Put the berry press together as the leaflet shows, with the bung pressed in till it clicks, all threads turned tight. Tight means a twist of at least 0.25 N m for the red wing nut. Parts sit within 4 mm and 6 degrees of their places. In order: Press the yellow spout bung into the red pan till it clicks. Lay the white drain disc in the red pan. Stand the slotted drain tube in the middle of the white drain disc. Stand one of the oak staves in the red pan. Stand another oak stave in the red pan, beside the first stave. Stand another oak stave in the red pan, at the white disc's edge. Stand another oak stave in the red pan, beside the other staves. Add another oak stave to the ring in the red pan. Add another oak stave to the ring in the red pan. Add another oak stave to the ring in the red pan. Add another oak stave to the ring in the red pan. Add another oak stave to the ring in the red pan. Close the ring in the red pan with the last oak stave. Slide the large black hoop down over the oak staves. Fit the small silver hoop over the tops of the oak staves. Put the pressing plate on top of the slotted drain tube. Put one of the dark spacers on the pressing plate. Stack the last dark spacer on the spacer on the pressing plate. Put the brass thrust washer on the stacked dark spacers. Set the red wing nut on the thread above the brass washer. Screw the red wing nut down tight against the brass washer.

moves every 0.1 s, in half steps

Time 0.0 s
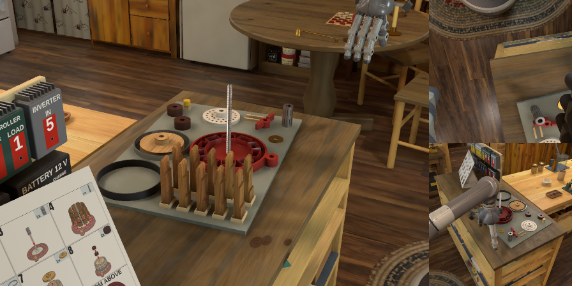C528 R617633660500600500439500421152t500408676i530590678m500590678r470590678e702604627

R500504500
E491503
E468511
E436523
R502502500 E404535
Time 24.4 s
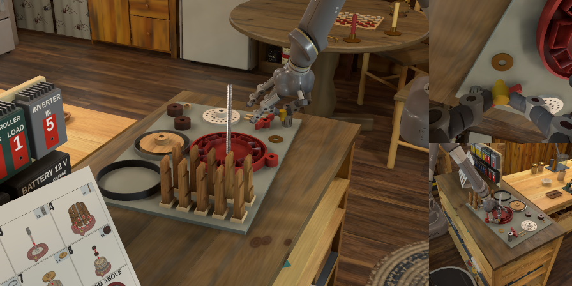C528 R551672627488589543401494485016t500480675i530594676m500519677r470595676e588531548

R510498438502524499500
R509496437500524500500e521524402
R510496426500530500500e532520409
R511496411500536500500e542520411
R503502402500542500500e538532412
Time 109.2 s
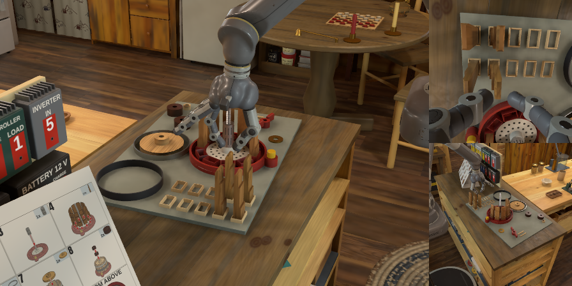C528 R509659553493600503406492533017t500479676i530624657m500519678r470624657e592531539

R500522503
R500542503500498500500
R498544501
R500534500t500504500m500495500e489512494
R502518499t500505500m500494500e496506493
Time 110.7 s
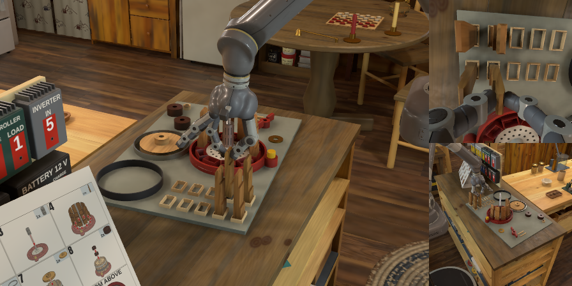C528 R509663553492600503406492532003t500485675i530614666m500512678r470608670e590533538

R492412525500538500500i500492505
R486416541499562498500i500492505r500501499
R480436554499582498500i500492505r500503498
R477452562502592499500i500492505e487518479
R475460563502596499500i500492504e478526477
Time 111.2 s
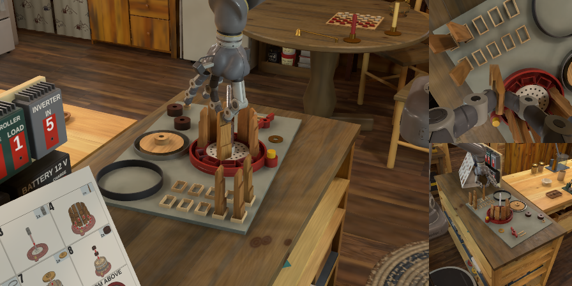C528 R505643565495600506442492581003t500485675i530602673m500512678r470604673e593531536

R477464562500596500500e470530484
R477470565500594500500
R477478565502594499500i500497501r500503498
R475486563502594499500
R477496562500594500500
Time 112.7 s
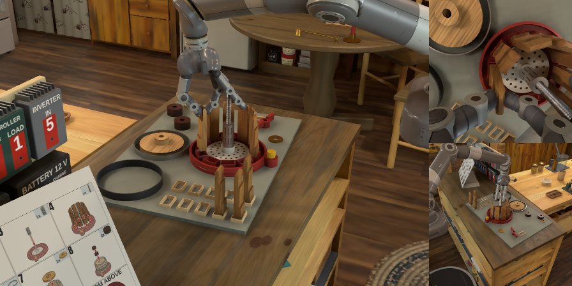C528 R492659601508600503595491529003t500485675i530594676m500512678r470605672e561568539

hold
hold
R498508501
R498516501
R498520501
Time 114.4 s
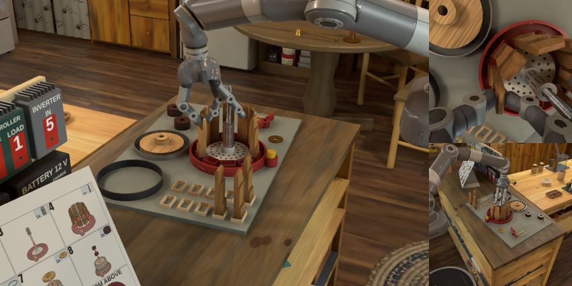C528 R492665601508600503595491530007t500483676i530594676m500514678r470604672e560571539

Rt500496500i500502499m500504500
Rt500497500m500504500r500501500
Ri500514493m500504500r500509494
R501486502i500520489
R501458502i500520488r500514489
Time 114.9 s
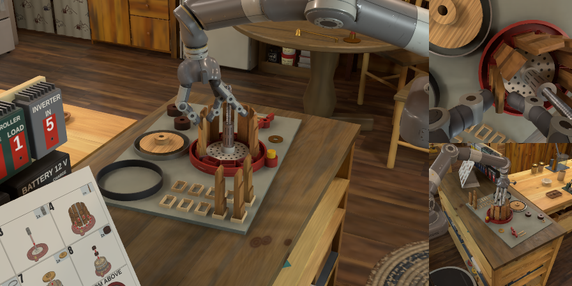C528 R492664601508600503595491530016t500479675i530606671m500519678r470611669e560570539

R502428496499494498500i500516489
R502404487499486498500i500511491r500509493
R505404469500466500500i500507494r500509492
R511420443500438500500i500503497r500509492e550432473
R514446422500418500500i500505496r500505496e557436464
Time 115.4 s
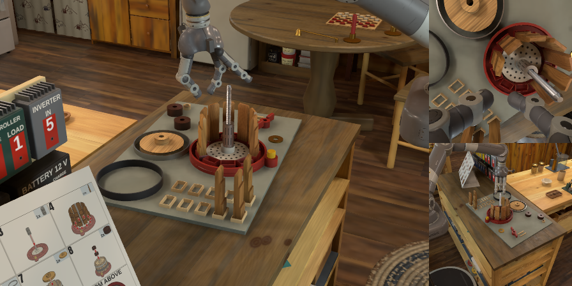C528 R493640594507600505583492555017t500479675i530621660m500520678r470620661e569555537

R513472414500410500500r500505496
R515492416499410498500
R515500416499410498500i500501499
R516506415500408500500
R516514415500408500500
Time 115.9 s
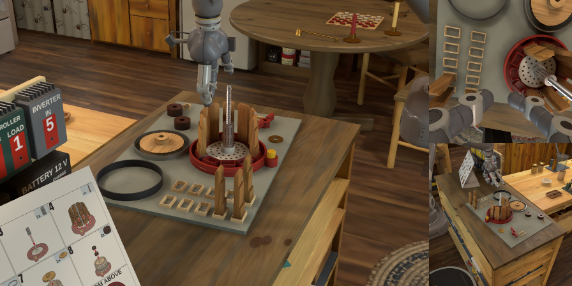C528 R497637571501600508510492599017t500479675i530625657m500520678r470623658e585541530

R516522415500408500500r500502498
R515532416500408500500
R515540416499408498500e524480498
R515546416499410498500
R513550420500414500500
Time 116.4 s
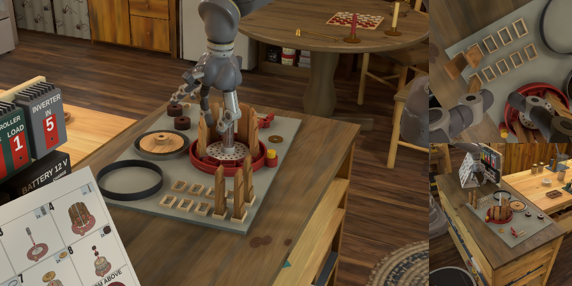C528 R501646547495600506429492570017t500479675i530625657m500520678r470623659e592534530

R512546429498420501500
R511546448497442500500
R505552475498472501500
R502544493500492500500
R502522499
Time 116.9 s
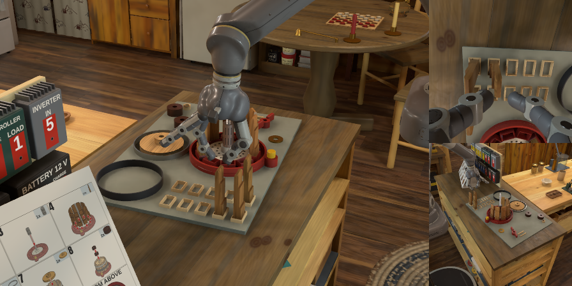C528 R503659535493600503406492532017t500479675i530625657m500520678r470623659e590536530

hold
hold
hold
R498522501
R500540503498500501500
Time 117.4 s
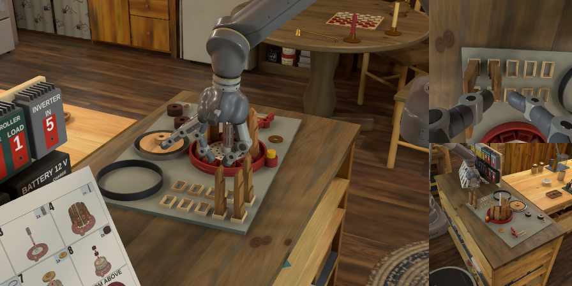C528 R503661535493600503406492533017t500479675i530625657m500520678r470623659e589537530

R498542501
R500530500t500503500m500497500r500502498
R500518500t500504500m500496500
R500508500m500496500
Rt500504500m500496500
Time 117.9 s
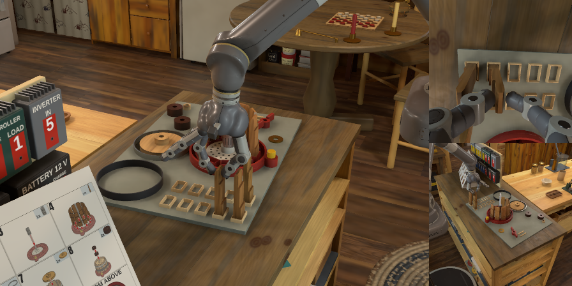C528 R503668535492600502406492533011t500482675i530625657m500516678r470622660e586539529

Rt500504500m500496500
Rm500496500
Rt500502499m500496498
R501498502t500508496i500496504m500485493r500499500
R501476502t500515493i500493506m500476488r500496503
R501446502t500517492i500493506m500474487r500493506
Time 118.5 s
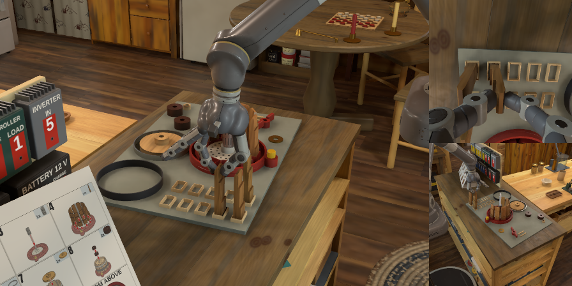C528 R503665535492600502406492532004t500485675i530622660m500513677r470618663e588538530

R505418506500502500500t500517492i500492506m500474487r500494505e539466509
R509402513500506500500i500492506r500495503
R518400527500512500500i500492506r500496503
R528404542502518499500i500492505r500497502
R538414557502524499500i500492505
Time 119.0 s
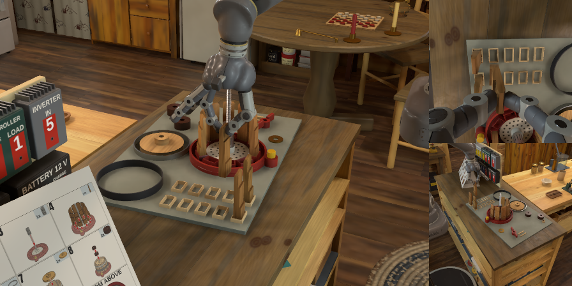C528 R507639541491600503409491541004t500485675i530610668m500512677r470608670e601527535

R543426566502528499500i500492505
R551442578500534497500i500492505
R556458584502536499500r500499501
R559480589502538499500e548472535
R558504592502540499500e535480528
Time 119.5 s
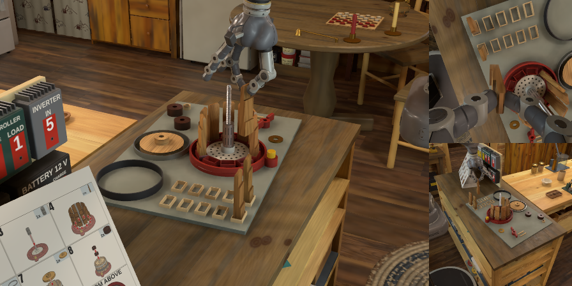C528 R521625563492600505426491567004t500485675i530600675m500512677r470608671e615517546

R543536590502536499500r500500499e509494516
R523562585502526499500e479508503
R502580572502516499500e447522490
R483590560500508500500
R474594549501504502500
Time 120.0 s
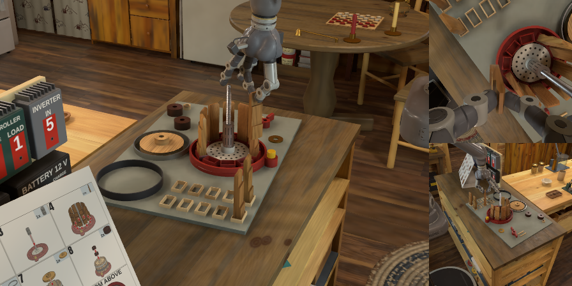C528 R526642584495600507443491582004t500485675i530600675m500512677r470602674e606520547

R471588543
R479572531
R486552517
R492526507
R498508501
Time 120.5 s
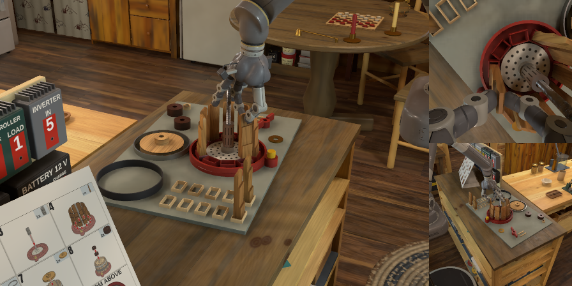C528 R521658591495600507443491582004t500485675i530600675m500512677r470602674e591529547

hold
hold
R498508501500498500500
R497516500
R499518498
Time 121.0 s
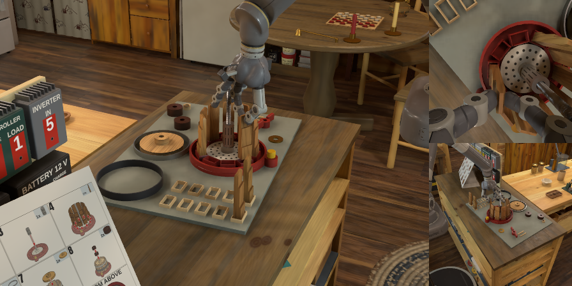C528 R521660591494600507443491581004t500485675i530600675m500512677r470602674e590529547

R500520500
R501524502
R501524502
R500516500
hold
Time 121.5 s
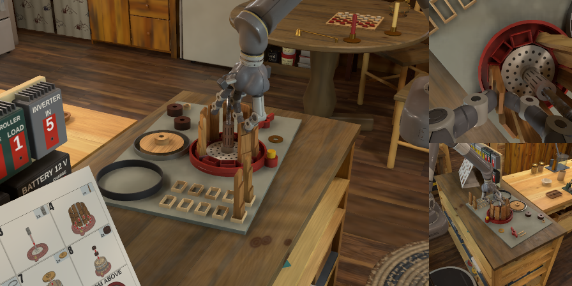C528 R520665591494600507443491581004t500485675i530600675m500512677r470602674e588531548

hold
Rt500513494m500481491r500505497
Rt500504498m500493497r500502499
Rt500499500m500501500r500501500
Rt500498500m500502500
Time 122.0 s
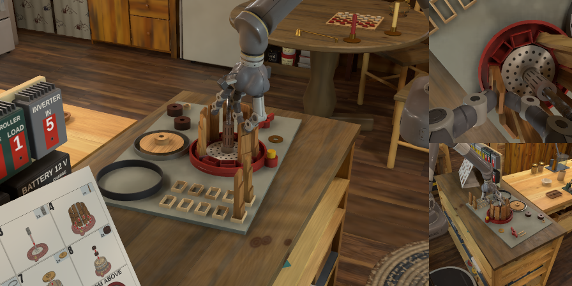C528 R521665591494600507443491581007t500484675i530600675m500514677r470603674e588531548

Rt500497500m500503500
Rt500497500r500499501
Rt500497500i500505497m500502500r500503498
Ri500511493m500502500r500510494
R500498500t500498501i500514491m500503501r500513491
R502474499t500498501i500514490r500518487
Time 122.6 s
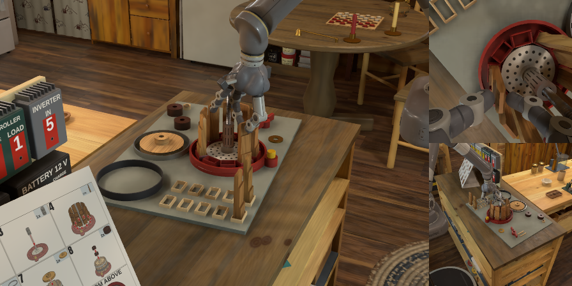C528 R521664591494600507443491581014t500480675i530608669m500517677r470608670e588531548

R505448493500498500500i500514489
R516424478500496500500i500511491r500507495
R530414464500494500500i500508494r500505495
R545430442499486498500r500505495e592450497
R558456426500474497500
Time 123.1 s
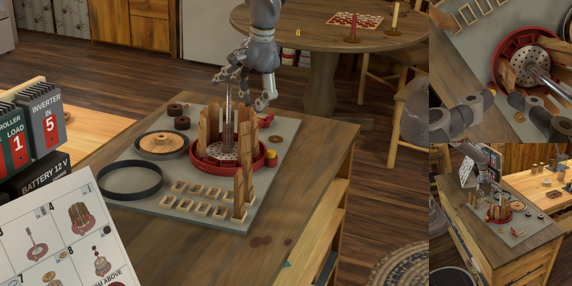C528 R527645583493600507438490578016t500479676i530624657m500519678r470621660e606520547

R552494413500462497500
R537524408500456497500
R495538409500456497500
R455536412497456497500
R434534420497460497500
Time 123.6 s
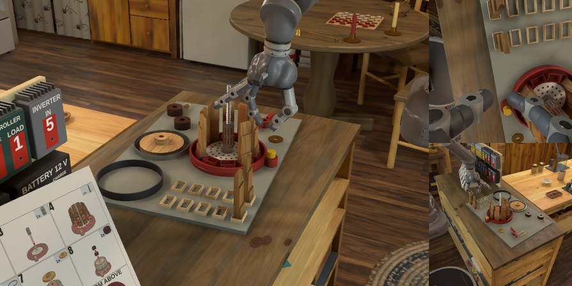C528 R530649559493600504412492547017t500479676i530624657m500519678r470624657e611519544

R433536434499468498500
R458542460498482501500
R483546486498492501500
R496530498
hold
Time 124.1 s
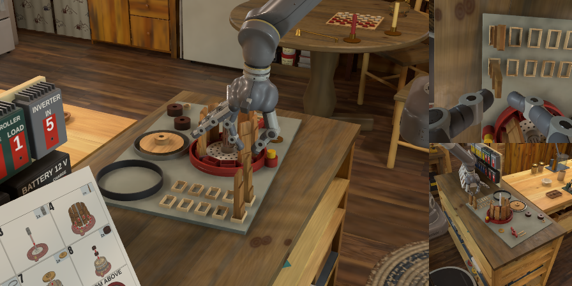C528 R520659549493600503406493532017t500479676i530624657m500519678r470624657e599526538

R501502502
R501502502
hold
hold
R498522501e494508490
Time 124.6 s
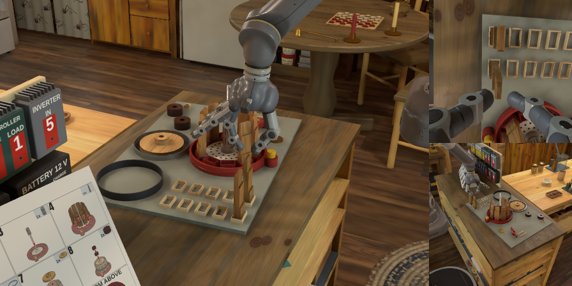C528 R520659549492600502406492532017t500479676i530624657m500519678r470624657e599526539

R497542503
R498544501
R500532500t500504500m500496500
R501518502t500505500m500495500
R500510500m500495500
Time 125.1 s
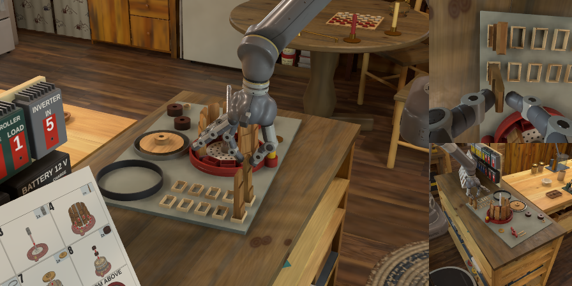C528 R520668549493600502406492532010t500482676i530624657m500516678r470624657e594530536

Rt500505500m500495500
Rt500505500m500495500
Rt500503499m500494498r500500501
Rt500509495i500497503m500483492r500496504
R500498500500502500500t500516492i500493506m500474486r500493506
R498472501500504500500t500518491i500491507m500472485r500493506
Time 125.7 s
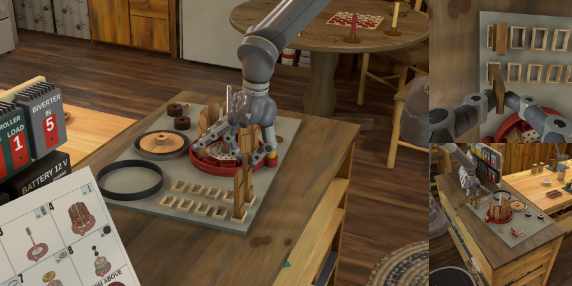C528 R520668549493600502406492533004t500485675i530622660m500512678r470622660e594530536

R494444505500510500500t500518492i500490508r500492506
R479434521501538502500i500493505r500492506
R460440537500568500500i500496502r500492506
R446446544500586500500i500498502r500492505
R441450548502592499500i500495503r500492505
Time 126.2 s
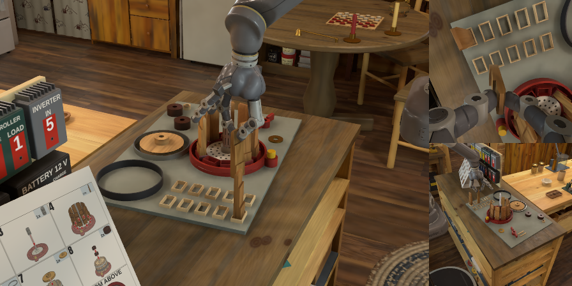C528 R512651556494600506431492572003t500485675i530609669m500512678r470610668e597529534

R444456548502594499500i500493504r500492505e463540469
R444466551501596502500r500492505e454548471
R442482550501594502500
R444498551503594500500i500496502
R450518562503594500500
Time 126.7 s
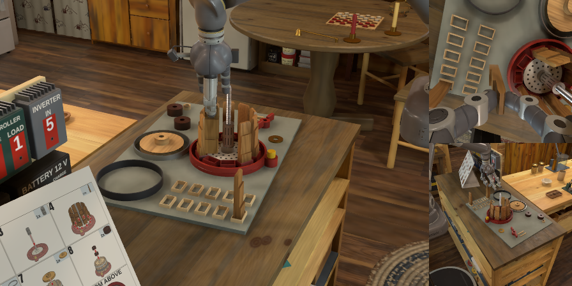C528 R497643570502600509515491598003t500485675i530602673m500512678r470600675e582544528

R462536570500588500500i500496502
R496552578498560501500
R530558580501530502500
R538550560501512502500i500498501
R527540537
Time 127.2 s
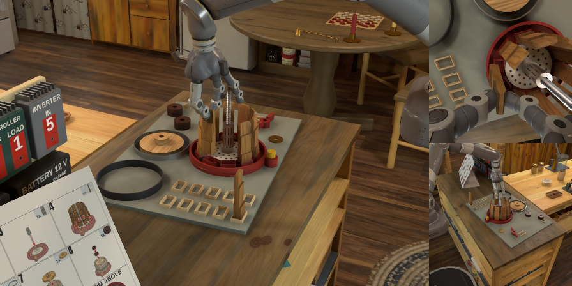C528 R496654588507599508560490580003t500485675i530598675m500512678r470599675e571555533

R512526516
R505510506
hold
hold
R500508500
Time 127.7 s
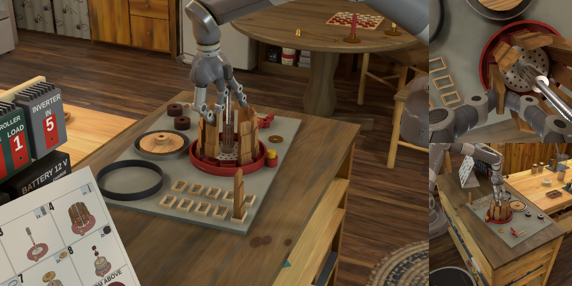C528 R499658592506600508560490580003t500485675i530597676m500512678r470599675e570555534

R498514501501498502500
R498518501
R500520500
R500522500e496512493
R500524500e495512494
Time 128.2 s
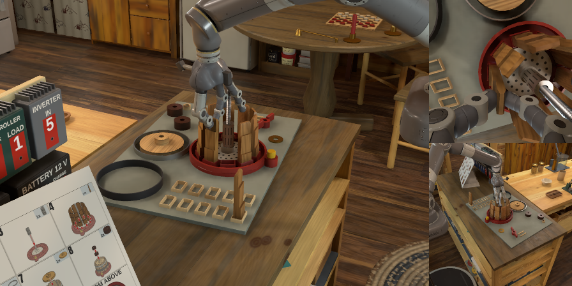C528 R498663592505600508559490580003t500485675i530597676m500512678r470599675e569558533

R502516499
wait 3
Rt500513494i500499500m500479490
Rt500504498m500492497
Rt500499500i500501500m500501500
Rt500498500i500501500m500502500
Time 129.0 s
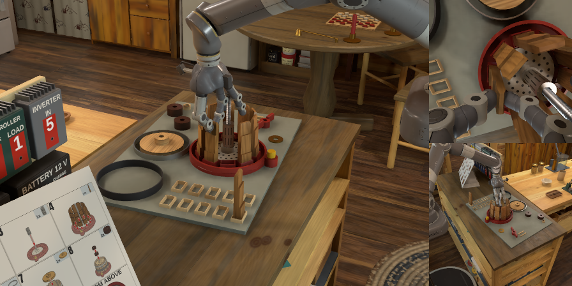C528 R499665592505600508559490580007t500484675i530597676m500514678r470599675e569559532

Rt500497500m500503500
Rt500496500m500503500
Rm500503500
Ri500509495m500503500r500508495
Rt500498500i500515491r500514491
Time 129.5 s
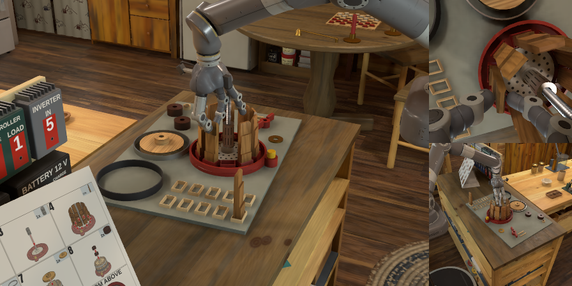C528 R499665592505600508559490580015t500480675i530601674m500518678r470603673e569559532

Ri500520487m500502500r500515490
R500498500i500518487r500515489
R499472498i500513490r500513490
R495442491i500508493
R492418472500490500500r500506495
